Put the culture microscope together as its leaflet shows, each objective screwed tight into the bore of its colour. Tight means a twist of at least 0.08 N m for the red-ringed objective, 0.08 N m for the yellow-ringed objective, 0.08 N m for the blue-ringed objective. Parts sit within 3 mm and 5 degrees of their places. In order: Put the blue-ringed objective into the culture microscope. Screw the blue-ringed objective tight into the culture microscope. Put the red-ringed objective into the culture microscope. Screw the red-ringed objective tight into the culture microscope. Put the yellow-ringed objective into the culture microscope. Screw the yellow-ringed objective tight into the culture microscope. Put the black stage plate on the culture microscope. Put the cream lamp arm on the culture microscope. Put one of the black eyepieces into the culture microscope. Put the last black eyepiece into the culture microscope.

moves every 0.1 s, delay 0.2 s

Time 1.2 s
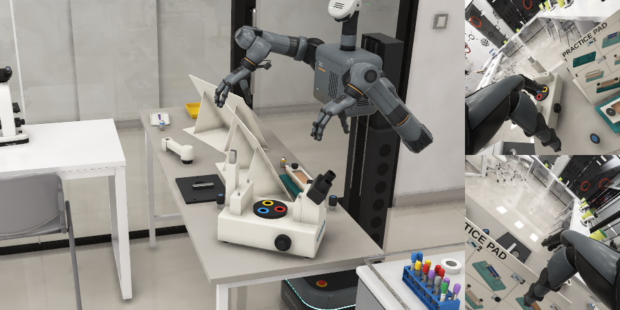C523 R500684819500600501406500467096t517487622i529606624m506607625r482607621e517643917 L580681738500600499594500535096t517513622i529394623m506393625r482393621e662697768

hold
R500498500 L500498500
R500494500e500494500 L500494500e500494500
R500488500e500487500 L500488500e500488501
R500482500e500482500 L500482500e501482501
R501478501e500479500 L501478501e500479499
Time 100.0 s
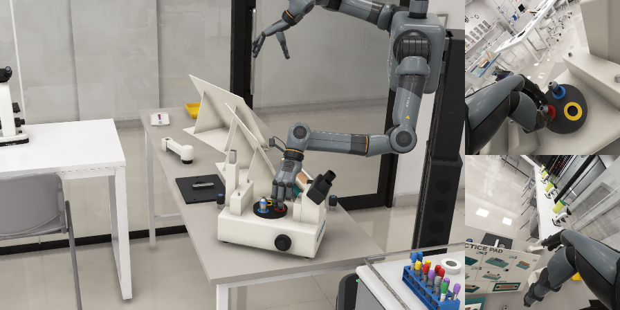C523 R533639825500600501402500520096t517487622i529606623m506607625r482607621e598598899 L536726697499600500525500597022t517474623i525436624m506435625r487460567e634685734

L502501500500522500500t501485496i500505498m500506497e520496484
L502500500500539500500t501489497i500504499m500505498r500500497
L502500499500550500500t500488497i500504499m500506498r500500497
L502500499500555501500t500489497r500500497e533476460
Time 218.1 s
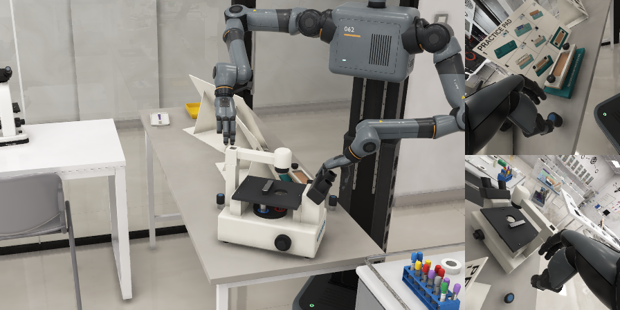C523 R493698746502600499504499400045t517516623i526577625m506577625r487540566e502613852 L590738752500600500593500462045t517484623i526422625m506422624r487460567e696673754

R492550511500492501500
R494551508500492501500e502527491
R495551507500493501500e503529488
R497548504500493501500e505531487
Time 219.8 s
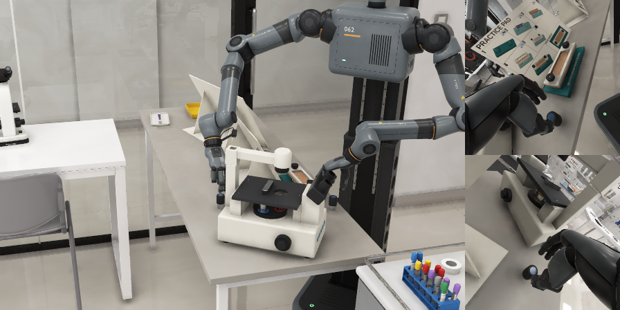C523 R489738752500600500524500403045t517516623i526577625m506577625r487540566e505638842 L590741751500600500593500462045t517484623i526422625m506422624r487460567e696673754

L502515498t500497500i500503500m500502500
L501516499i500501500m500501500
L500516500t500493500i500503500m500502500r500500498
L499512500t500497500i500505500m500504500r500499500
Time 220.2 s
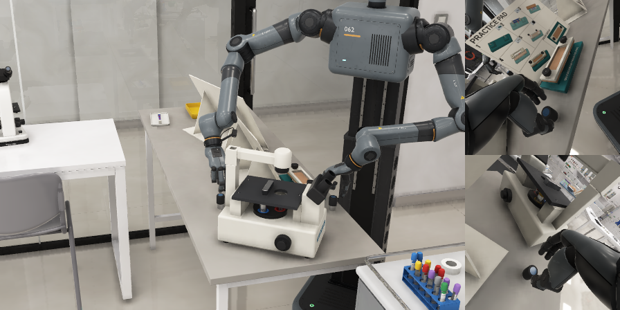C523 R489738752500600500524500403045t517516623i526577625m506577625r487540566e505638842 L591747750500600500593500462042t517482623i526424625m506423624r487460567e695674754

L500508500t500497500
Lt500501500i500501500m500500501r500500501
Lt500494499i500502499m500502499r500500499
Lt500499500i500501500m500502500r500501500
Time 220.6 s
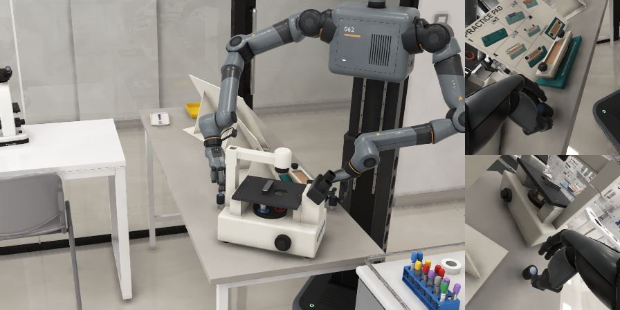C523 R489738752500600500524500403045t517516623i526577625m506577625r487540566e505638842 L591752750500600500593500462034t517478623i526429625m506427624r487459566e694674755

Lt500497500i500505500m500505500
Lt500498501r500500501
Lt500497500i500505500m500505500
Lt500496500i500505500m500505500
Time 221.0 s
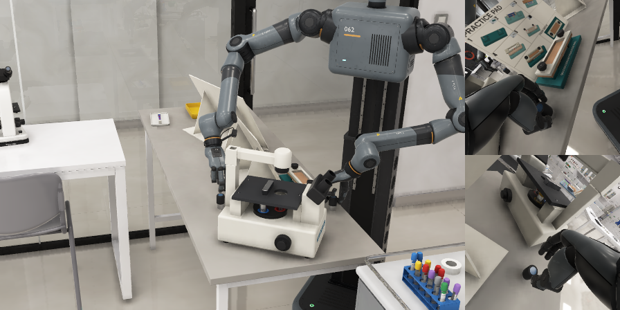C523 R489738752500600500524500403045t517516623i526577625m506577625r487540566e505638842 L591752750500600500593500462029t517476623i526431625m506430625r487460566e694674755

Lt500501500i500503500m500505500
Lt500498500i500501500m500501500
Lt500491498i500503499m500502499r500500498
Lt501485496i500505498m500504498r500500497
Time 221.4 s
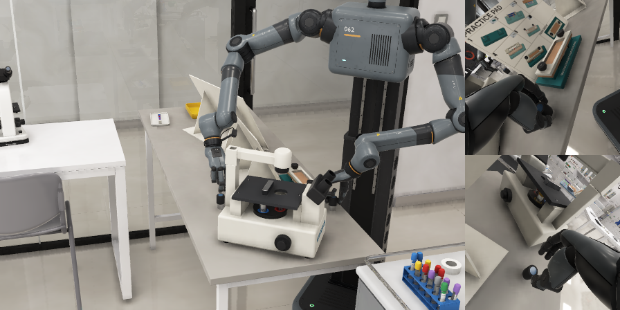C523 R489738752500600500524500403045t517516623i526577625m506577625r487540566e505638842 L591752750500600500593500462025t517476624i525435625m506434625r487460567e694674755

Lt501485496i500506498m500505497
Lt501485496i499508498m500507497r500500497
Lt501486497m500508497r500500497
hold
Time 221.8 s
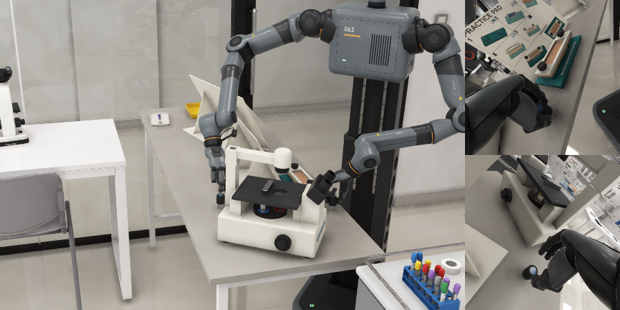C523 R489738752500600500524500403045t517516623i526577625m506577625r487540566e505638842 L591752750500600500593500462022t517473623i525434625m506433624r487460564e694674755

Lr500500497
L500498500
L500496500
L500489499500499500500m500507498r500499497
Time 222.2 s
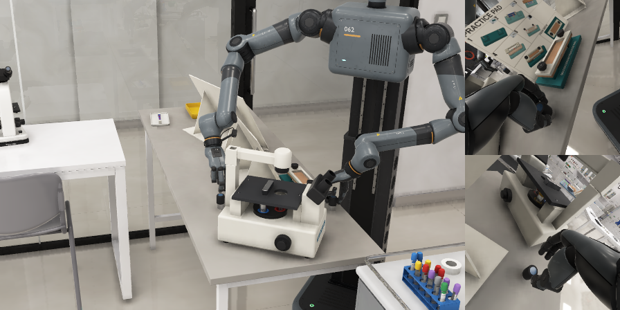C523 R489738752500600500524500403045t517516623i526577625m506577625r487540566e505638842 L591752750500600500593500462022t517473624i525435625m506434624r487460561e694674755

L501479499500498501500
L502468495501493503500
L503459488503485506500
L505455480504480508500t502486496r500499499
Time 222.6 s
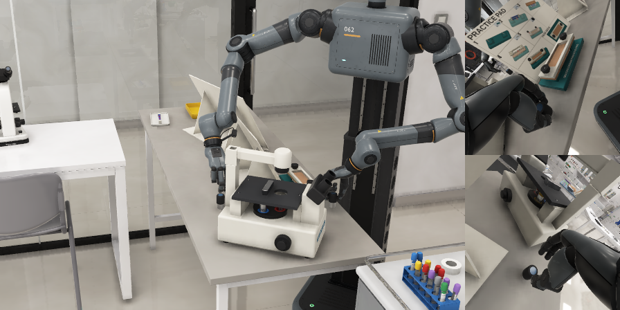C523 R489738752500600500524500403045t517516623i526577625m506577625r487540566e505638842 L591743749498600500594502467022t517473624i525435625m506434624r487459557e698673755

L505456475505478508500
L505457471506478508500
L505460469507478508500e510499519
L505461467507478507500e505501519
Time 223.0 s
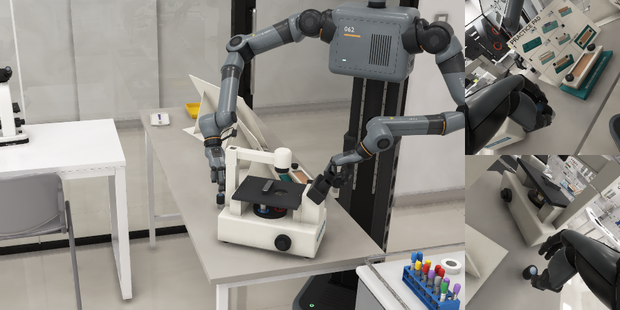C523 R489738752500600500524500403045t517516623i526577625m506577625r487540566e505638842 L592726741487599504599514494022t517473623i525435625m506434624r486458556e707671762

L505461466508478507500e501502515
L505462465508479507500e497504511
L505464464509479507500
L504464463510479506500
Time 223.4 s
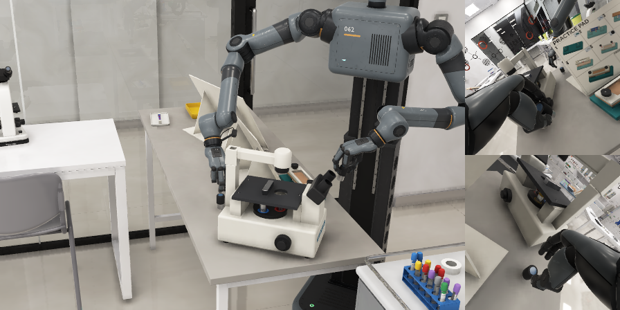C523 R489738752500600500524500403045t517516623i526577625m506577625r487540566e505638842 L594709727473596509593523528022t517473623i525435625m506434624r486458556e708672769

L503465463511480506500
L502466462511480506500
L501467460512480506500
L498471459513480506500
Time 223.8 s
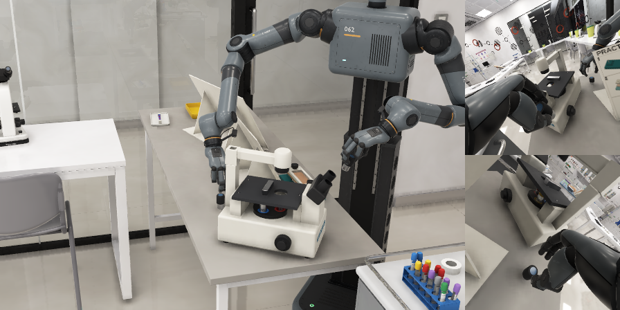C523 R489738752500600500524500403045t517516623i526577625m506577625r487540566e505638842 L595691709459590514575524562022t517473623i525435625m506434624r486458556e702675769

L493477458513480505500
L487491467512484504500
L482508482508489503500
L482517495504493502500
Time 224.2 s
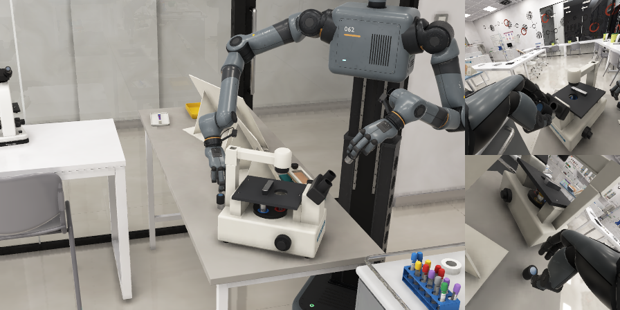C523 R489738752500600500524500403045t517516623i526577625m506577625r487540566e505638842 L591682692448583518552514584022t517473623i525435625m506434624r486458556e689678763

L487516502
L494510503
L498505502
L499502500
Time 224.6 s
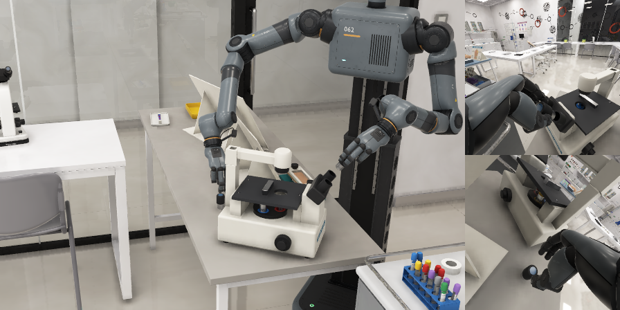C523 R489738752500600500524500403045t517516623i526577625m506577625r487540566e505638842 L586688691445582518547512588022t517473623i525435625m506434624r486458556e684680765

hold
hold
L500500501
hold
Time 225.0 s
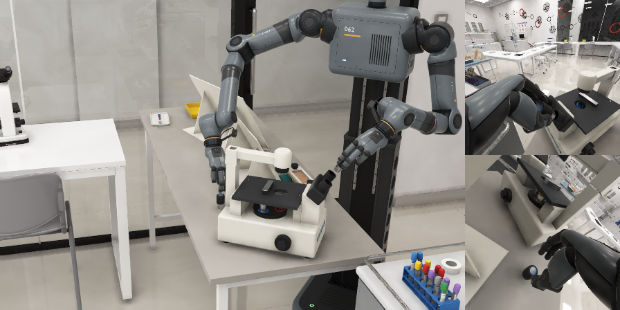C523 R489738752500600500524500403045t517516623i526577625m506577625r487540566e505638842 L585689691445582518547512588022t517473623i525435625m506434624r486458556e684680765

hold
hold
L498502500
L496504501
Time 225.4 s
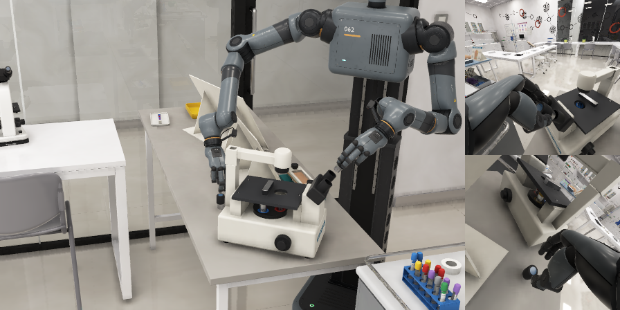C523 R489738752500600500524500403045t517516623i526577625m506577625r487540566e505638842 L585689691445582518547512588022t517473623i525435625m506434624r486458556e684680765

L494504502
L494504502499499501500
L496504501
L498504499
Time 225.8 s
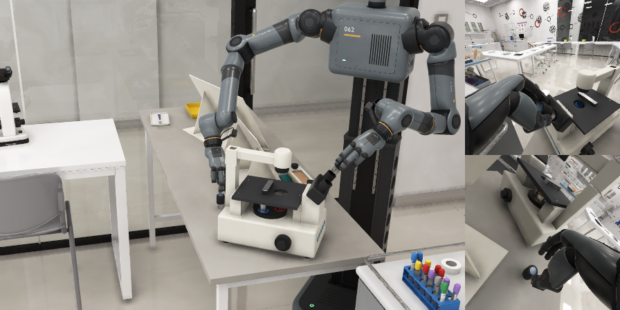C523 R489738752500600500524500403045t517516623i526577625m506577625r487540566e505638842 L583690692445582517546513588022t517473623i525435625m506434624r486458556e682680766

L498504498
L498504498
L498503500
L498502502
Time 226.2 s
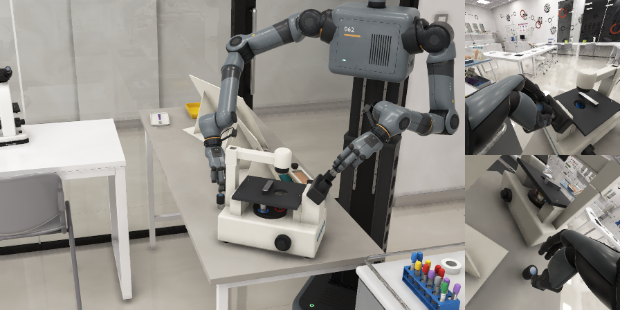C523 R489738752500600500524500403045t517516623i526577625m506577625r487540566e505638842 L582693691445582517546513588022t517473623i525435625m506434625r486458556e682680766

hold
hold
hold
L499503500
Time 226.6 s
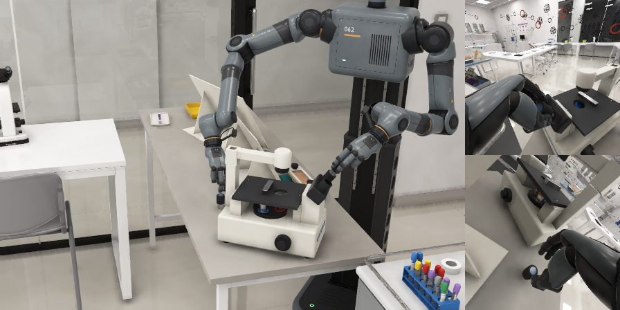C523 R489738752500600500524500403045t517516623i526577625m506577625r487540566e505638842 L581693692445582516546513588022t517473623i525435625m506434625r486458556e681681766

L496506501
L495508502
L495507502
L497505501
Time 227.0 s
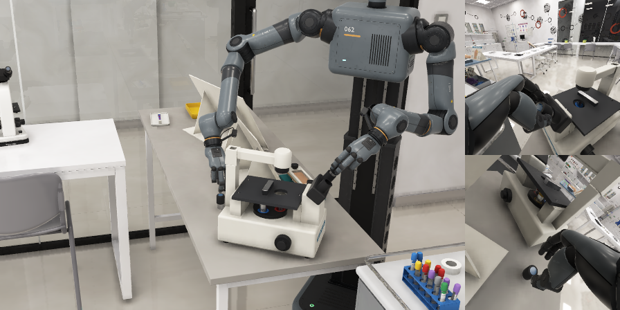C523 R489738752500600500524500403045t517516623i526577625m506577625r487540566e505638842 L580695692445582517546513588022t517473623i525435625m506434625r486458556e680681767

L498503501
hold
hold
hold
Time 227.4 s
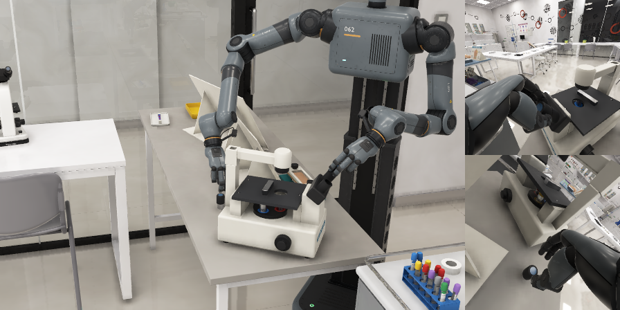C523 R489738752500600500524500403045t517516623i526577625m506577625r487540566e505638842 L579696693444582516546514588022t517473623i525435625m506434624r486458556e680681767

Lt501493499i500504499m500503499
L500501500t500499500i500499500m500500501
Lt500501500m500499500
L500500500t500501500i500498500m500498500
L501499500t500502500i500498500m500498499
L503496499t500503500i500497500m500497500
L508489498t500509500i501491500m500492500r500501504
L512482497500500499500t500507500r500502506
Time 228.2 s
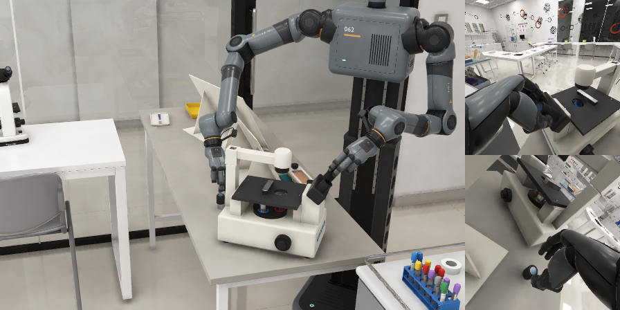C523 R489738752500600500524500403045t517516623i526577625m506577625r487540566e505638842 L580696693445582517546513588027t517475624i525432625m506431624r486458556e680681767

L513480496499500496500r500502507
L511482495498500492500r500501506
L508487495497499487500r500500504
L506490495496499484500r500500503
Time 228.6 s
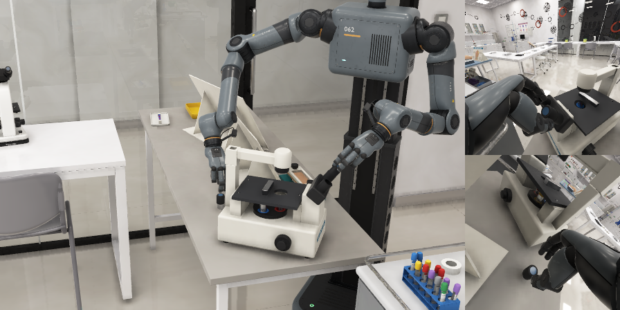C523 R489738752500600500524500403045t517516623i526577625m506577625r487540566e505638842 L585688691450585515547512588042t517482624i526424625m506424625r487460564e682680763

L506493493496499483500
L506494493496499483500
L506495493495499483500
L506495492495499484500
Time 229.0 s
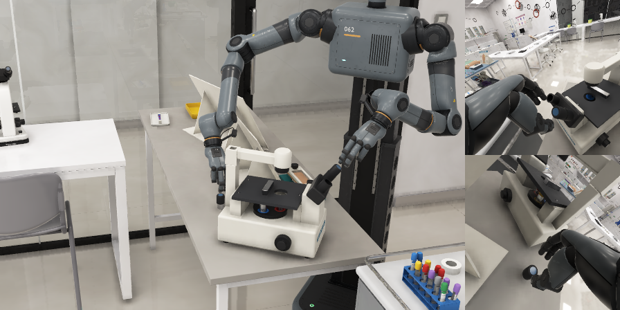C523 R489738752500600500524500403045t517516623i526577625m506577625r487540566e505638842 L588685688468594510547507588043t517483624i526423625m506424625r487460566e680677754

L506495492496499485500
L505496493496499486500
L503498494497499489500
L502499496498499493500
